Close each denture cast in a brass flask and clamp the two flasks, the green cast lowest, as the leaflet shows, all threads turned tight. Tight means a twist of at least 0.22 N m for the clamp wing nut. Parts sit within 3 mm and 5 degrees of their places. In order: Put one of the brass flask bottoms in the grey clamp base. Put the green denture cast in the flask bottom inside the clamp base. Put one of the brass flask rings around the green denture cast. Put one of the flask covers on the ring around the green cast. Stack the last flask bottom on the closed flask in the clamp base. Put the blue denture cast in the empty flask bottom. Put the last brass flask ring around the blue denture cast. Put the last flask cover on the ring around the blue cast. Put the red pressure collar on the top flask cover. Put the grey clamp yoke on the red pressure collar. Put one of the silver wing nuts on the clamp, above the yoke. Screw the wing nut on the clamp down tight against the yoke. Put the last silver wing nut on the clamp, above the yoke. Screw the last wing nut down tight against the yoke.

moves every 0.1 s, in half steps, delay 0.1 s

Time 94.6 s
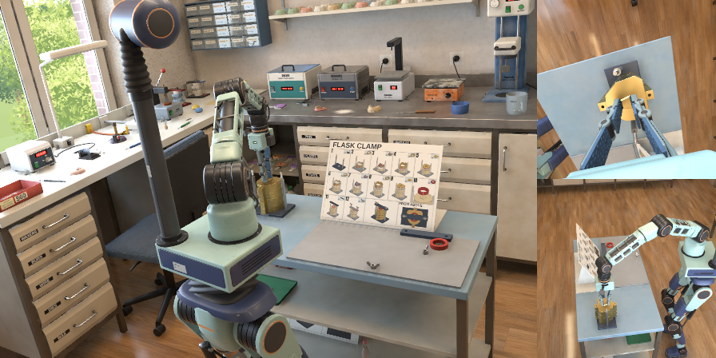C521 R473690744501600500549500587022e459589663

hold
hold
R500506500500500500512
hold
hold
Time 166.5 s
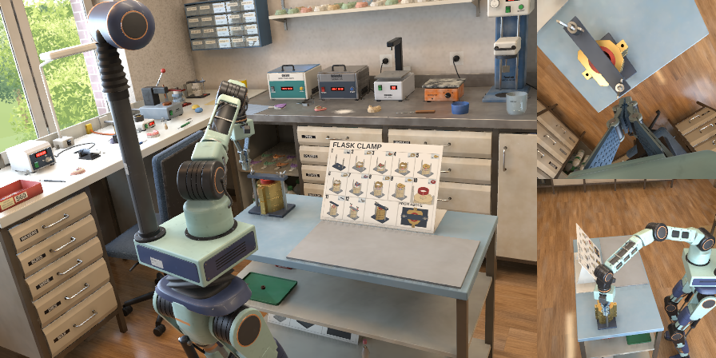C521 R452681758500600499422500438000e457594673

R502500499500500500537
R500500500
hold
R503502498500502500500
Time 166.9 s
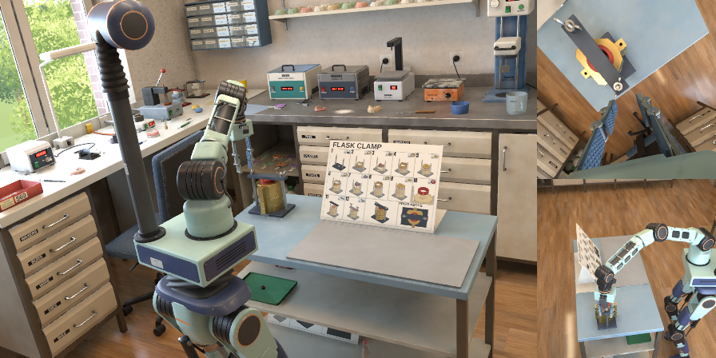C521 R452681759500600500422500438046e457594673

R521508488500516500500
R538512478500532500500
R537510472500538500500
R522504473500542500500e519474477
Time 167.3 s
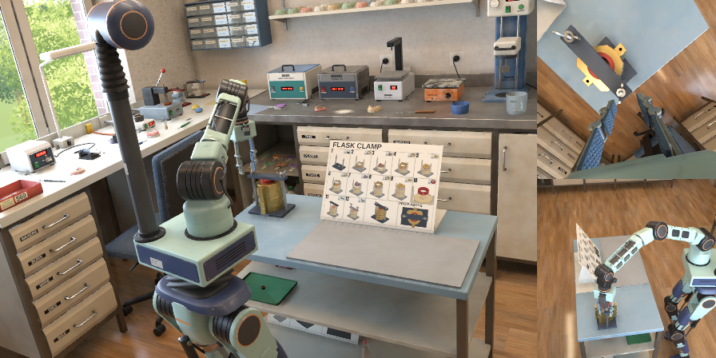C521 R456683756501600500415500447046e459592671

R509500483502566499500
R503500494500592500463
R500500500500604500500
R498500501500602500500
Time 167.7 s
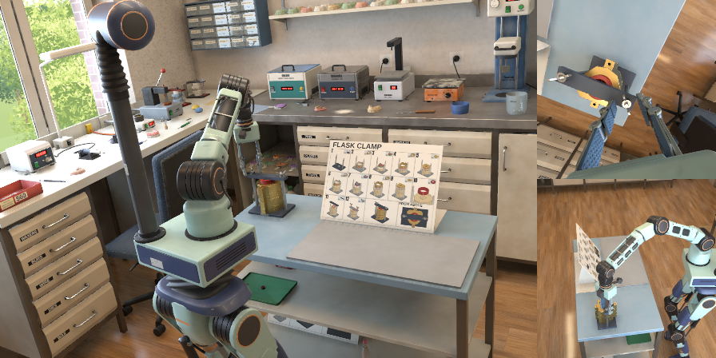C521 R459683752500600500400500494046e460587668

R500500500500602500500
R500500500500602500500
R500498500500604500500
R500498500501602497500
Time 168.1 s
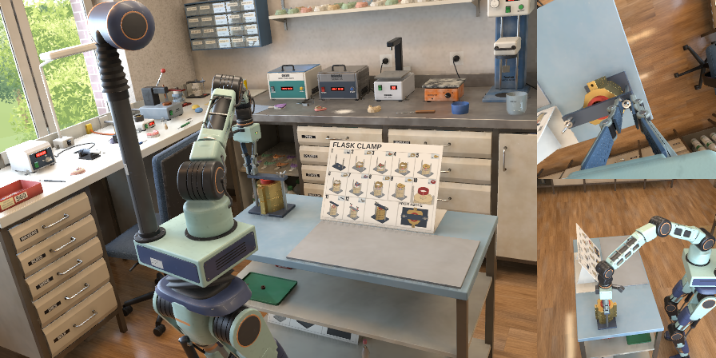C521 R459684753500600500424500565018e456586669

R500498500501602497500
R500498500500602500500
R500498500500604500500
R500498500499596498500
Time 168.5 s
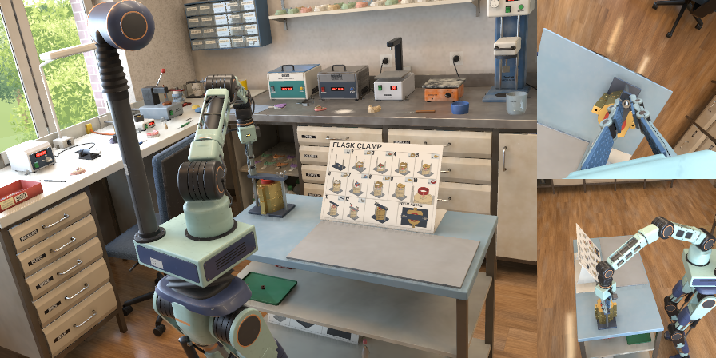C521 R459684753500600500490500599017e451585669

R500498500499562498500
hold
hold
hold
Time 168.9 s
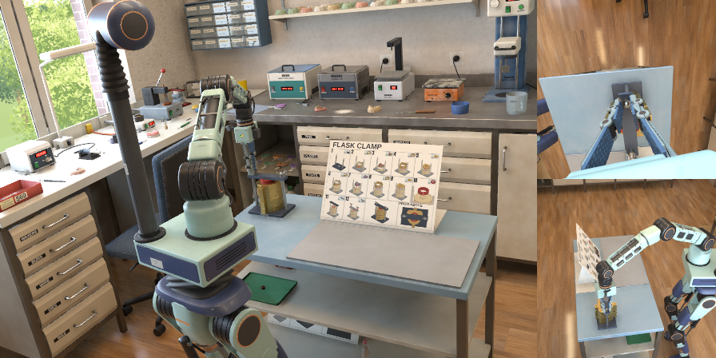C521 R459684753500600500534500594017e448585670

hold
hold
R499496498
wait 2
R499496498502520499500
R499496498502532499500
R500496500500524500500
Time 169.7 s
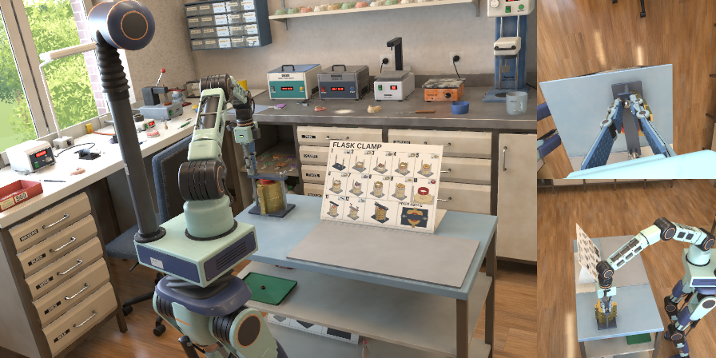C521 R459684753500600500541500591017e448585670

R500496500499512498500
hold
hold
R499496498500506500528
hold
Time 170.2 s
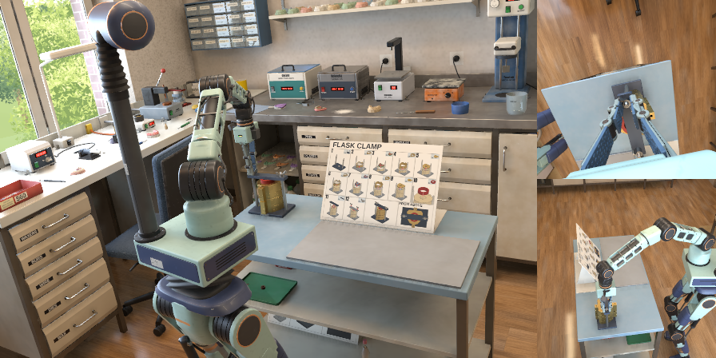C521 R459684753500600500546500589017e447585670

hold
hold
hold
hold
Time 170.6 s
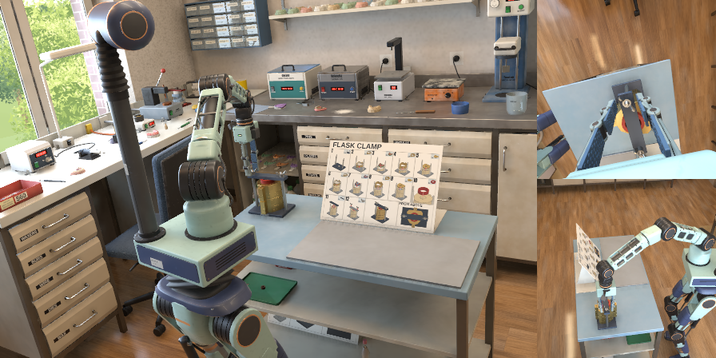C521 R459683752500600500548500588046e447585670

R500500500
R500492500
R500478500
R500456500
R498438497
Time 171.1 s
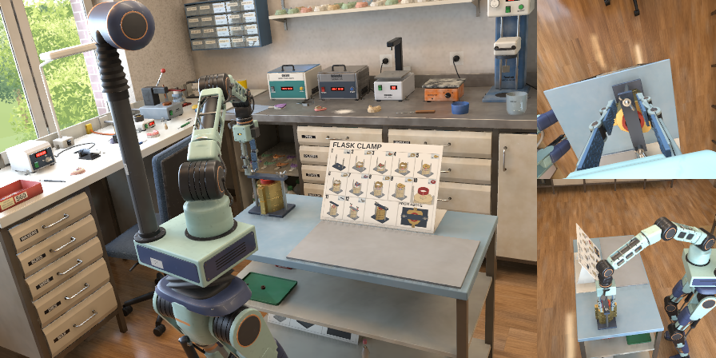C521 R459681752500600500548500588046e447584669

R492424486e501460474
R484420472e498448464
R473430451
R464448435
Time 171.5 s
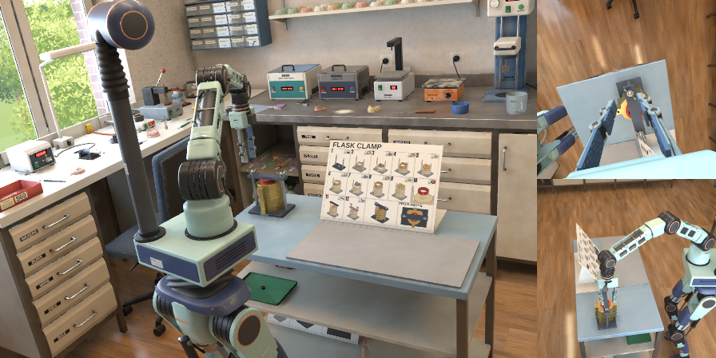C521 R457666749500600500548500588046e447576664

R464464435
R469476444
R476484459
R485490474
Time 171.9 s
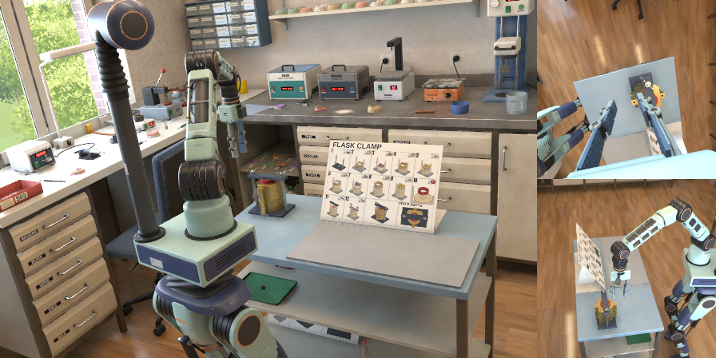C521 R450657736500600501548499588046e443562651

hold
R499500498
R500502500
hold
